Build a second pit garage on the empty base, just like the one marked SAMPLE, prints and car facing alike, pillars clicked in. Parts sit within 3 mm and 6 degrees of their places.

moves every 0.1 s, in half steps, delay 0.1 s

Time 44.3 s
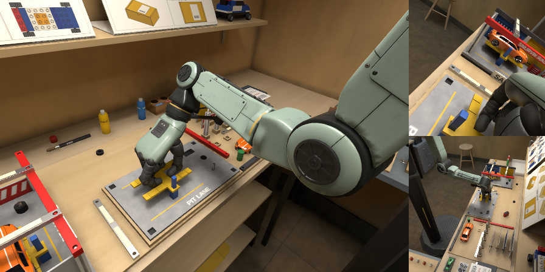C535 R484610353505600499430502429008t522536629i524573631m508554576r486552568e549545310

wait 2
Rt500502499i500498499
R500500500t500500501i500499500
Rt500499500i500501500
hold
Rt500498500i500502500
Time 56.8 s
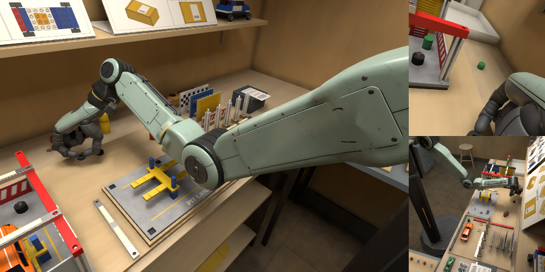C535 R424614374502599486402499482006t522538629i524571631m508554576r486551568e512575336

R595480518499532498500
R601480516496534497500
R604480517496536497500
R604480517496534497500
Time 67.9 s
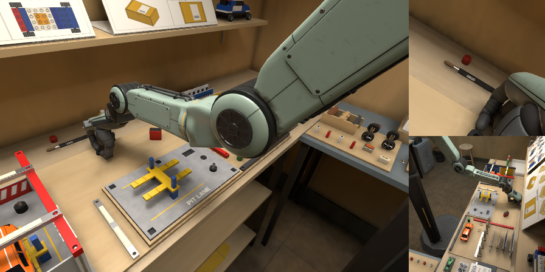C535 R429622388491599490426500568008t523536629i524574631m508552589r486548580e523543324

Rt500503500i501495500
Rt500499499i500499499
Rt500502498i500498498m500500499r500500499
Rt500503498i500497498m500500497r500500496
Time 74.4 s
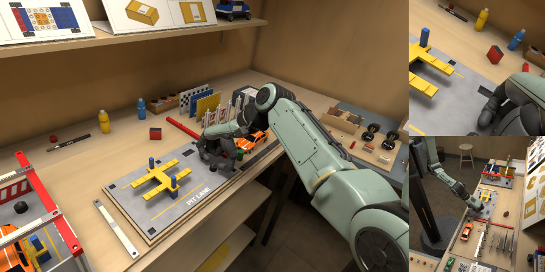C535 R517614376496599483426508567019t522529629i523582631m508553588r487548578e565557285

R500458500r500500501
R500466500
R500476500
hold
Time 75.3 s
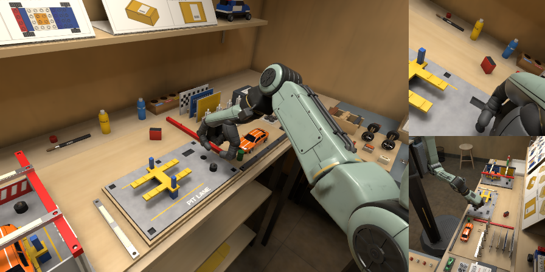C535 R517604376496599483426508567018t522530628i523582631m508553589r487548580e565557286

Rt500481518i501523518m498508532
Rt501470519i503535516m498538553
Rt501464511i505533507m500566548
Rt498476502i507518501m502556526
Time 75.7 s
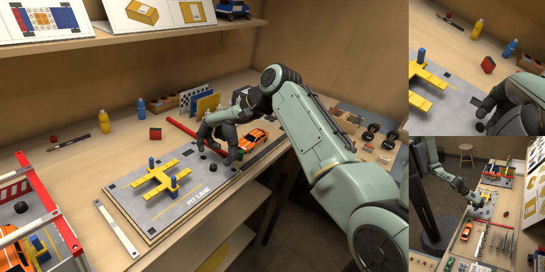C535 R517604376496599483426508567068t523506648i524613650m506573635r487548580e565557286

Rt497489498i505507499m502538506
Rt497496499i503501500m501516500
hold
hold
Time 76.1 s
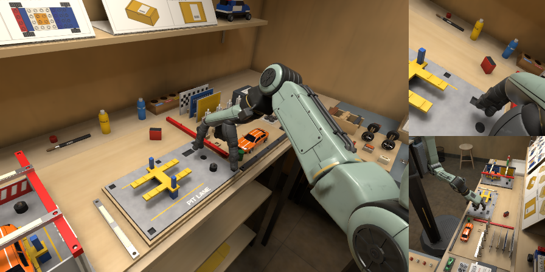C535 R517604376496599483426508567115t520488648i530625649m508625650r487548580e565557286

hold
R503498501500498500500t500507501i500497501m500497500
R506496504500496500500t500511501i500494501m500494500
R511496508503494501500t500513501i500491501m500490500
R511498510503492501500t499511500i500490500m500489500
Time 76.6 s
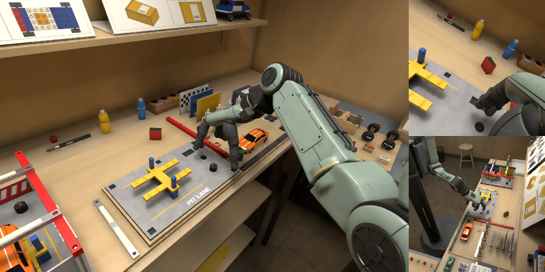C535 R518604376496599483425508566110t520494649i530622650m508623650r487548580e565557286

R514500511502490499500t499511500i500490499m500489500
R517500512504488498500t500511500i500491499m500489500
R520500515506486499500t500511500i500491500m500489500
R520500515504486500500t500511500i500490500m500489500
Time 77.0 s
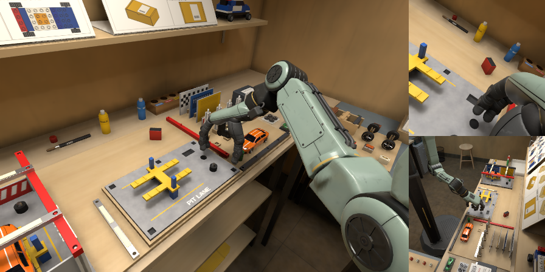C535 R521603379497599486421507560082t519508649i530608650m508609650r487548580e564557289

R521502516504484498500t500510500i500489500m500489500
R522502518505484497500t500509500i500489500m500489500
R524502517506484499500t500508500i500489500m500489500
R523502516504484500500t500508500i500489500m500489500
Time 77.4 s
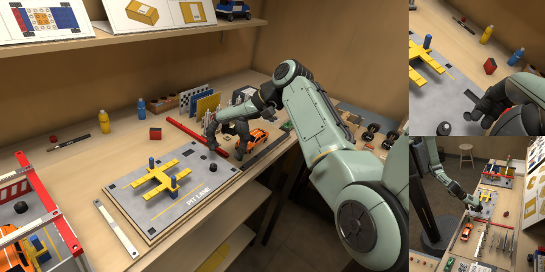C535 R526604383499599489414505551056t519520649i530595650m508595650r487548580e564557293

R521502516504484500500t500499500i500497500m500499500
R522502518504484500500t500503499i500498499m500498499r500500499
R524502517504486500500t500499500i500499500m500498500r500501500
R524504517506486499500t500504500i500496500m500495500r500500501
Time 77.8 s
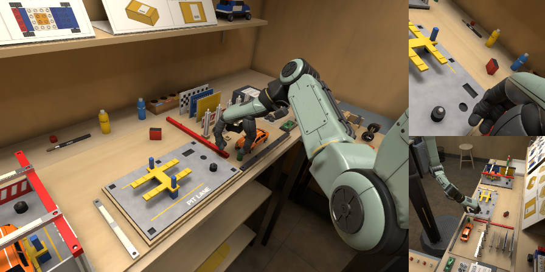C535 R531604386500600493408503540044t519525649i530587650m508588650r487548580e564557298

R521504516504486500500t500503500m500496500r500500501
R520502515504486500500t500501500i501500500m500499500
R519502513504486500500t500505499i500498500m500498499r500500498
R517504512503488501500t500501500i500499500m500499500r500500499
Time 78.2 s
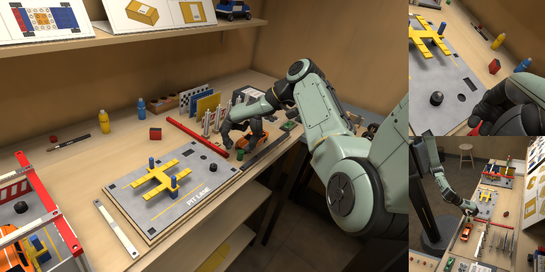C535 R536605390500600497404501529036t519528649i531584650m508583650r487548580e564557302

R513506509503492501500i499500500
R511508508503494501500t500504500i500498500m500498500r500500499
R504510505502496499500t500500501i501500500m501500500r500500501
R501510502t500504500i500497500m500498500r500500499
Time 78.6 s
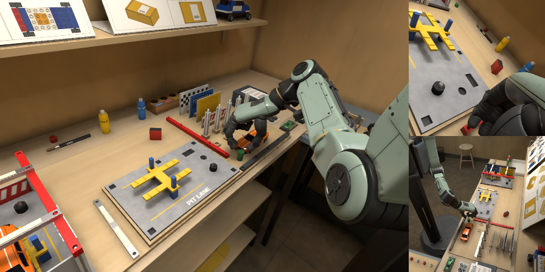C535 R539606393499600500403499522033t519530648i530583650m508582650r487548579e565556306

Rt500498500i500500501m500501500r500500501
Ri499500500
Ri500501500
hold
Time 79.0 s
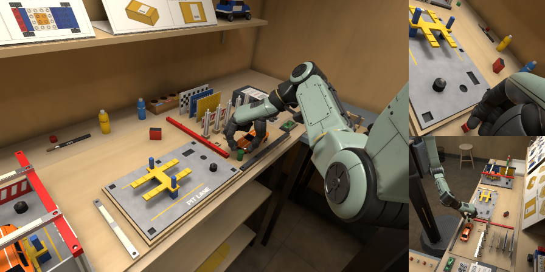C535 R539608393500600500402500522032t519531649i530582650m508582649r487548579e565556306

R500502500
R500514500
R500524500t500501500i500498500m500499500
R499528498t500505500i500495500m500496500
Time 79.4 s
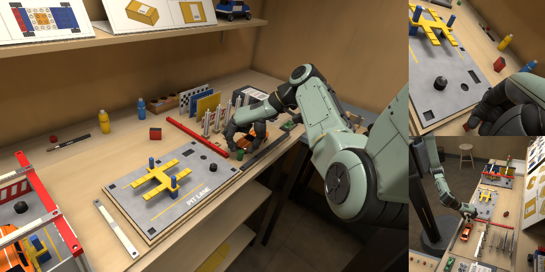C535 R539609393500600500402500522033t519530648i530582650m508582649r487548579e565556306

R499524498i500495500
R502514499t500504500i500495500m500496500
Rt500504500i500495500m500496500
R500500500i500495500m500496500
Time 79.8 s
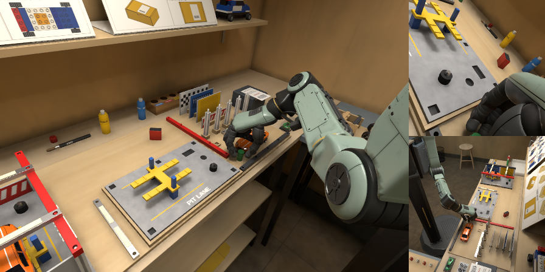C535 R539614393500600500402500522024t520535648i531577650m508578649r487548579e565556305

Rt500503500i500494500m500496500
Rt500504500i500494500m500496500
Rt500504500i500494500m500496500
R500492500t500499500i500499499m500496500
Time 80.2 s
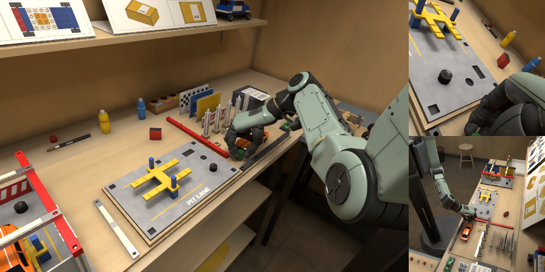C535 R539614393500600500402500522014t520538649i531570651m508573650r487548579e565556305

R500484500i500500499m500495500
R500488500t500505499i500496499m500499500
Rt501513497i499493499m500498499r500500498
Rt501514497r500500496
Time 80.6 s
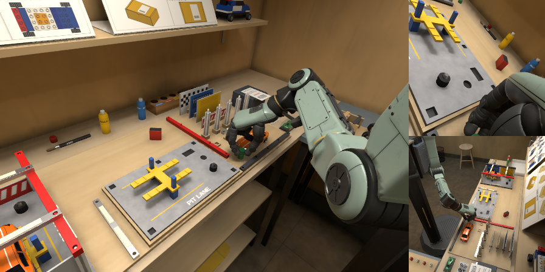C535 R539612393500600500402500522013t519538649i531569650m508570650r487548579e565556305

Rt501513497i498493498m500496498
R498498501t501512496i498492497m500494497r500500496
R488486499500502500500r500500497
R473474495498506501500r500500497
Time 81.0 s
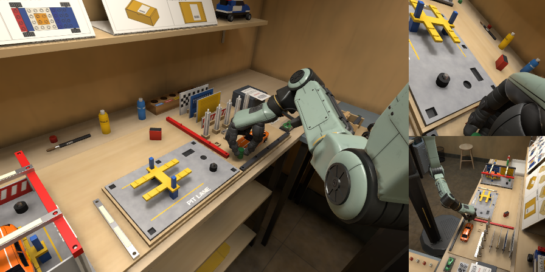C535 R539611393500600500402500522010t519540649i531568650m508571650r487548575e565556305

R448472489496514502500t502512497r500501497
R427474486497520504500
R413478484497522504500t502514496r500501497
R410484484497522504500t502515495i498492497m499494497r500501497
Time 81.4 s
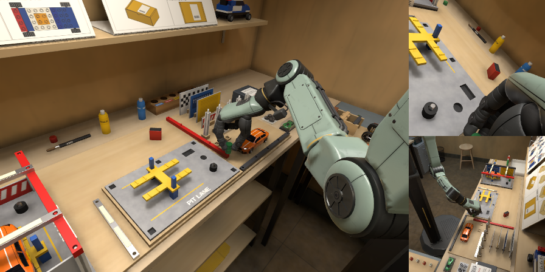C535 R526605390499600498406499533010t519540649i531568650m508571650r487549571e563557302

R420496485497520504500t503517495i498491497m499493497
R438510488497516504500t503518495r500501498
R466520494t503517495r500502499
R488524499502502504500i498490496
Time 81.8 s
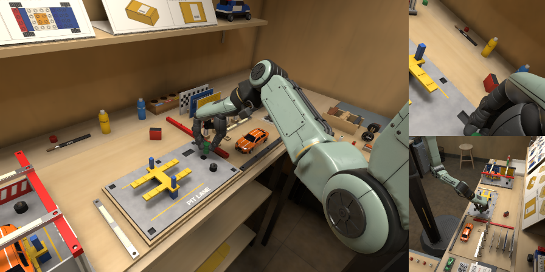C535 R510606387497600496411499545010t519541648i531568650m508571650r487551568e562557298

R500516500t502514496m500494497
Rt502511497i499492497m500495498
hold
hold
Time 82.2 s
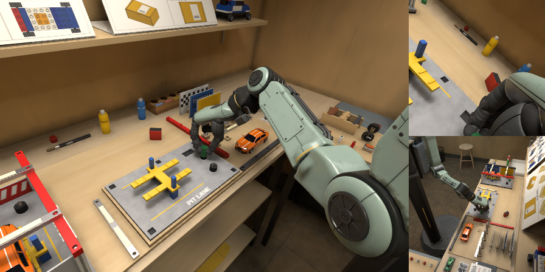C535 R509608387496600496411498546010t519540649i531568650m508571650r487552568e562557297

R500502500499502498500
R500506500496502497500
R500508500495500498500
R501508502
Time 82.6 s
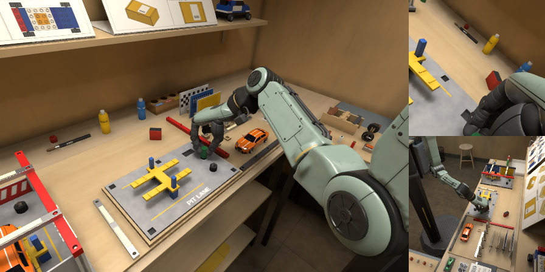C535 R510609387497600495411500546010t519540649i531567650m508571650r487552568e562557297

R501508502
R500510500
R499510498
R500508500
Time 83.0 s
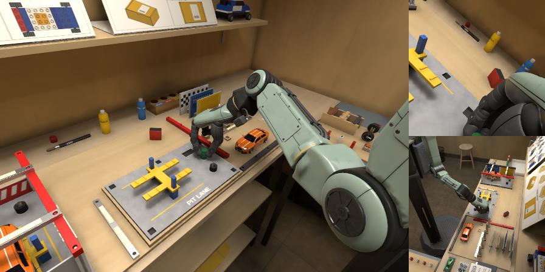C535 R510611387497600494411500546010t519540649i531567650m508571650r487552568e562557298

R500506500
Rt502513496i498492497
Rt502515495i498491497m500494497
Rt502516495m500493497
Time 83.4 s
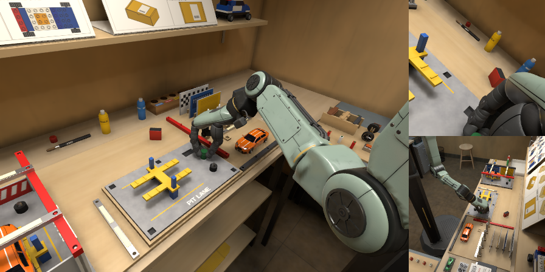C535 R509612387497600494411500546010t519540649i531567650m508571649r487552568e562557298

Rt502517495i497490497
R500498500i497490496
R500492500
R500486500
R500482500
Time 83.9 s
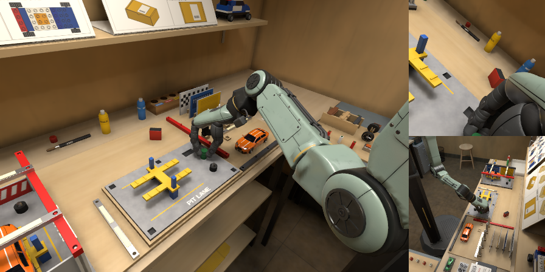C535 R509611387497600494411500546009t519540649i531567650m508570649r487552568e562557298

R500486500
hold
hold
hold
R500502500
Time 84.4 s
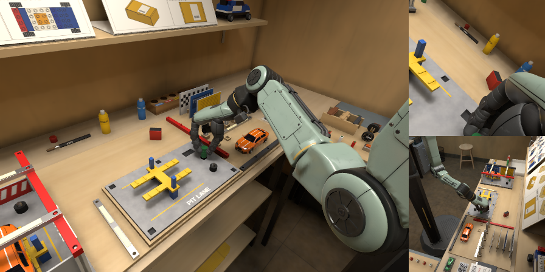C535 R509609387497600494411500546009t519540649i531567650m508570649r487552568e562557298

R498504501498500496500
R498506501
R497508499
R499510498
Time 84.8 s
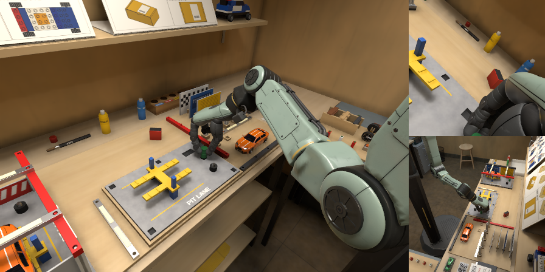C535 R509609388499600493411502546009t519540649i531567650m508570649r487552568e561557299

R500510500
R500508500
R500508500
R500508500
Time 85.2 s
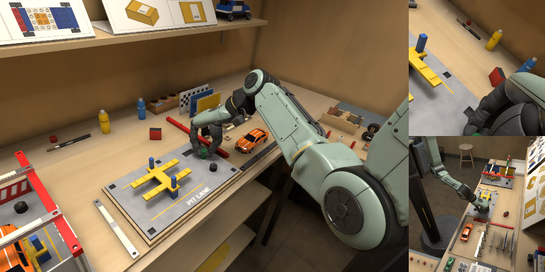C535 R509612388499600493411502546009t519540649i531567650m508570649r487552568e561557299

hold
R500500500
hold
hold
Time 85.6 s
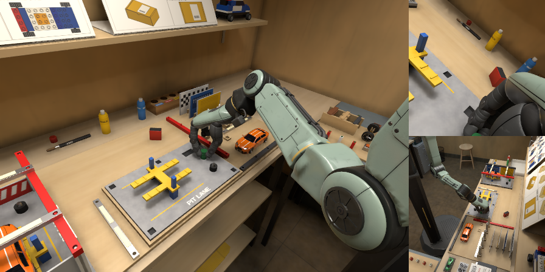C535 R509612388499600493411502546009t519540649i531567650m508570649r487552568e561557299

hold
hold
hold
R500494500t504517494
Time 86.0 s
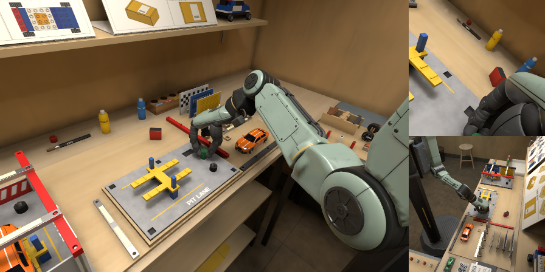C535 R509612387499600493411502546009t519540649i531567650m508570649r487552568e561557299

R500486500
R500484500
R500484500
hold
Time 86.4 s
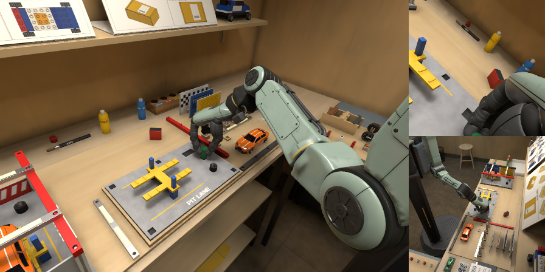C535 R509609387499600493411502546009t520540648i531567650m508570649r487552568e561557299

hold
hold
hold
R501504497499500503500
R501510497
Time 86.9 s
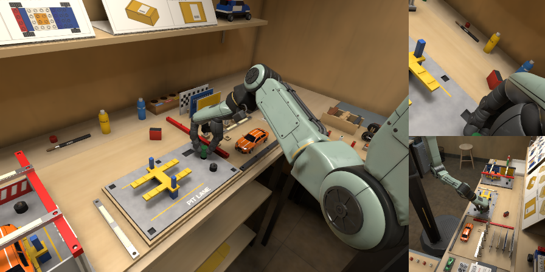C535 R509609388498600493411502546009t520540648i531567650m508570649r487552568e561557299

R500510500
R500508500
R500508500
R500510500
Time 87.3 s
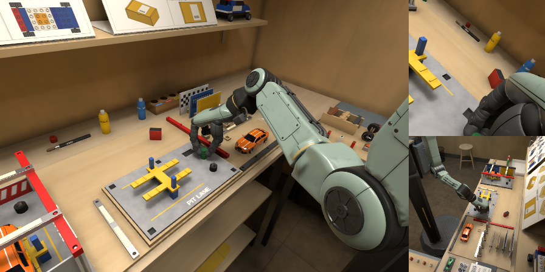C535 R509611387498600493411501546009t520540648i531567650m508570649r487552568e562557299

R500510500
hold
R500504500
hold
R500500500
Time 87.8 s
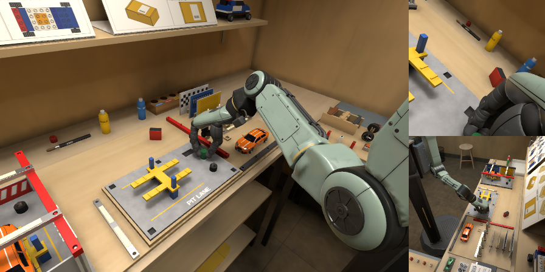C535 R509612387497600493411501546009t520540648i531567650m508570649r487552568e562557299

hold
Rt502517495
hold
hold
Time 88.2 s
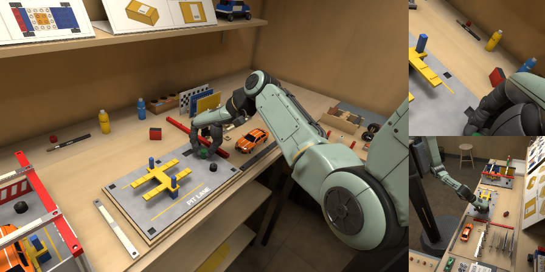C535 R509612387497600493411501546009t520540648i531567650m508570649r487552568e562557299

hold
R500500500t502515496m500495498
Rt501507498i499496498m500498499
Rt500500499i500501500m500500499
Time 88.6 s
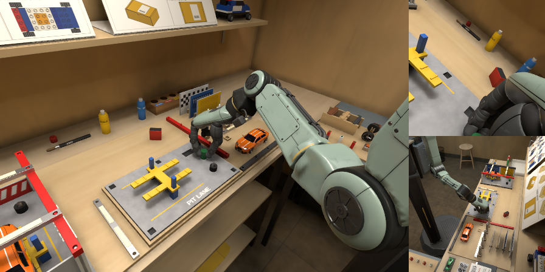C535 R509612387498600493411501546009t519540648i531567650m508570649r487552568e562557299

Rt500499500m500501500
R500498500i500501500
Rt500499500m500501500
Rt500499500i500502500m500502500
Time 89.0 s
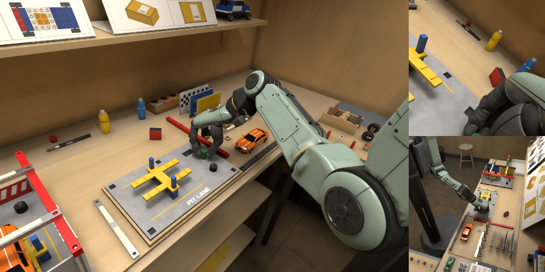C535 R509612387498600493411501546013t519538649i531569650m508572649r487552568e562557299

Rt500495500i500507500m500506500r500499502
R500498500t501498500m500504500r500498504
R500482500t501496500i500508500m500505500r500498505
R495464503500498500500t500495500i500508500m500506500r500498507
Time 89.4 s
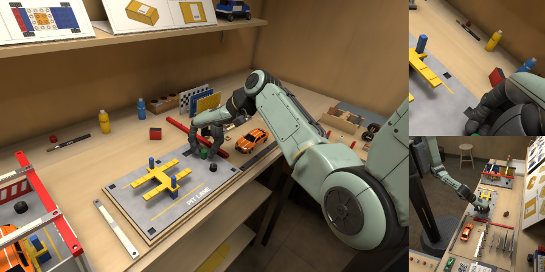C535 R509611387498600493411501546022t519534649i531575650m508577649r487550571e562557299

R472462516502486499500t500491500i500509500m500509500r500499506
R450472529502476499500t500489500i500510500m500510500r500499505
R432484539503470501500t500489500i500511500m500511500r500499503
R425494543504466500500t500493500m500507500r500499502
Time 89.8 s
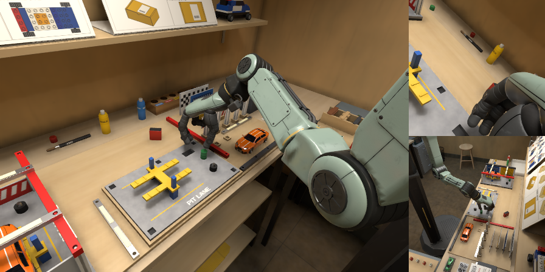C535 R502604392499600494406501535043t519525649i531586650m508587649r487549578e559556306

R423498544504466500500t500497500
R424498541504466500500r500500501
R424498541505466502500
R425498543505466502500
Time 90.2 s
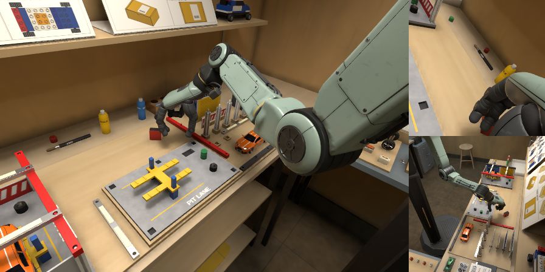C535 R487604400501600496401501512053t519520648i531592650m508592649r487548579e550550324

R430500543505470502500
R435502540504476503500
R453508532503484501500
R472512520503492501500
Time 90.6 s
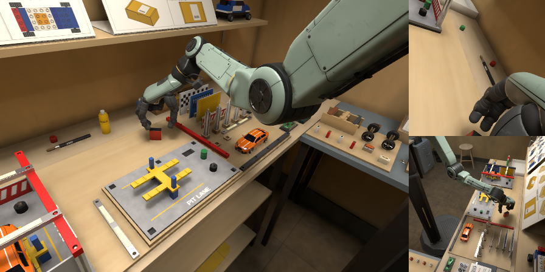C535 R470604410501600499401500487053t519520648i531593650m508592649r487548580e539540341

R487510511
hold
hold
R502504499501504502500
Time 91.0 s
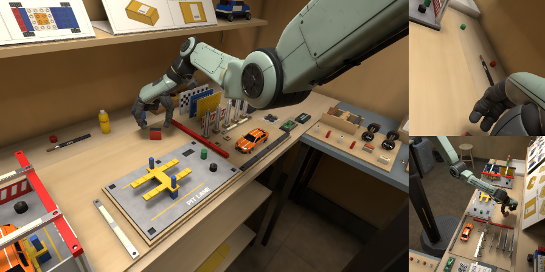C535 R467606412500600500401500485053t519520648i531593650m508592649r487548580e535536346

R500508500498508501500
R500512500498512501500
R500514500500512500500t500502500i500498500m500499500
R501522497t500505500i500495500m500496500
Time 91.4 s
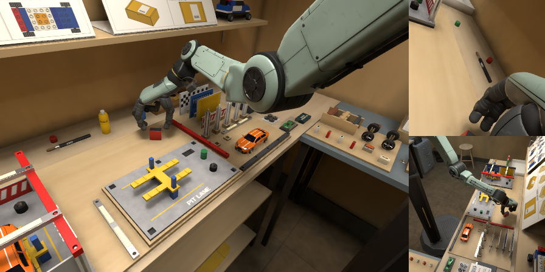C535 R467608412500600499400500492053t519520648i531592650m508592649r487548580e536537345

R500524500t500505500
R500518500t500504500i500495500m500496500
Rt500504500i500495500m500496500
Ri500495500m500496500
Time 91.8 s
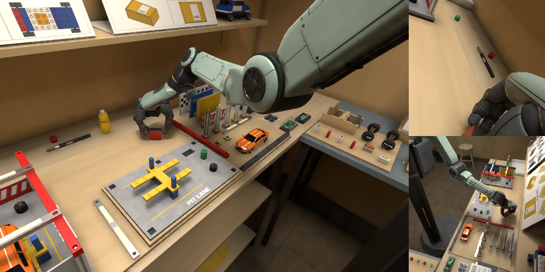C535 R467612412500600499400500494044t519525649i531587650m508588649r487548580e536537345

Rt500504500i500495500m500496500
Rt500504500i500495500m500496501
R500498500t500499500i499500500m500496501
R500492500t500503500i499498500m500499500
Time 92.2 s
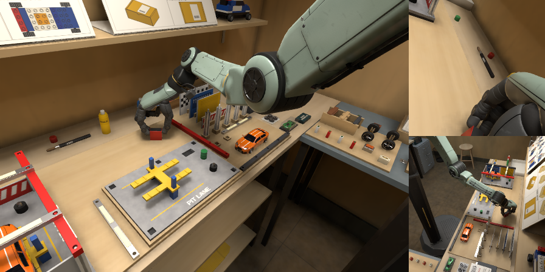C535 R467612412500600500400500494037t519527649i531583650m508584650r487548580e536537345

R500486500t501510498i499495499m500498498r500501498
R500488500t501518496i499492498m500495497r500500496
Rt501513497i499494498m500496498
Rt501513497i499492498m500494498r500500496
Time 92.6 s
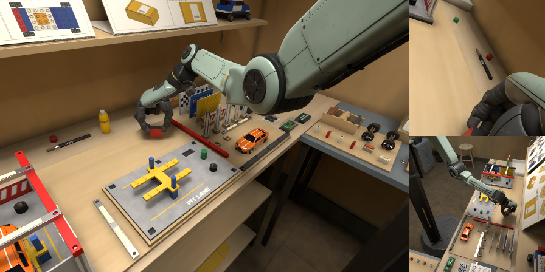C535 R467610412500600500400500494035t519529648i531582650m508583649r487549577e536537344

Rm500494499r500500497
R500498500500502500500r500500497
R504488498500508500500r500501497
R506482495500514500500
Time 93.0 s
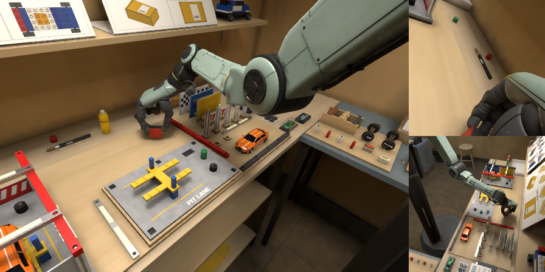C535 R467609412500600500400500495035t519528648i531582650m508583650r487548573e536537344

R509484491500522500500t502512498r500501497
R513486489500530500500t503514497i499491498r500501497
R514492489500534500500t503516497i499490498m500495498r500501497
R514496489503536501500t503517497i499489498r500501498
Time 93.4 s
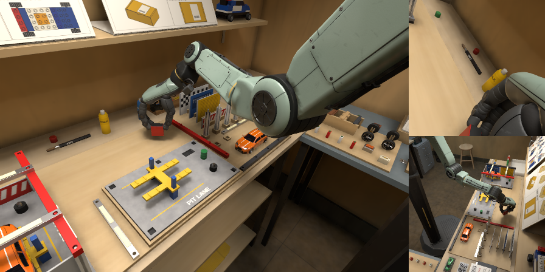C535 R470606411500600500401500514033t519530648i531582650m508581649r487550569e540543337

R514498489502536499500t503517496i498488497r500502499
R514498489500536500500i498486496m500496499
R515498490500538500500m500497499
R517498490500538500500
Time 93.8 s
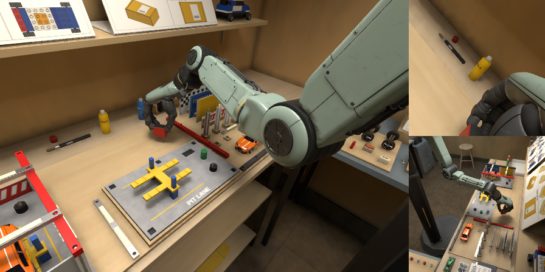C535 R473605408499600500409499541030t519531648i532583650m508578648r487552568e544549326

R516498488502536499500
R516500488502536499500
R514498489500536500500
R514498489499536498500
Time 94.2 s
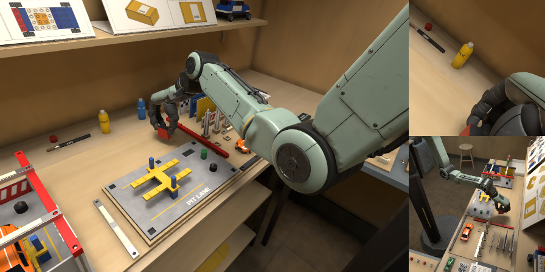C535 R477605406500600501424499566030t519531648i532583650m508577648r487552568e548552317

R515498490501536497500
R514500489502536499500t504517496i497486497m500499500
R514498489500536500500
R516498488499536498500
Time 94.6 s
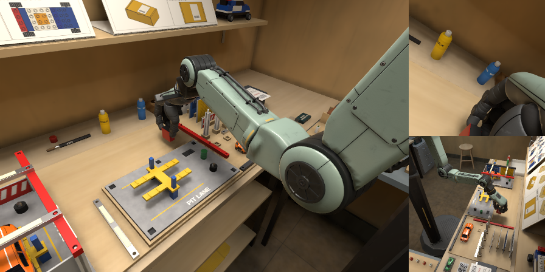C535 R480605404500600501446499584030t519531648i532583650m508578648r487552568e550554311

R515498490499536498500
R514498489500538500500
R514500489502538499500
R514500489501536497500
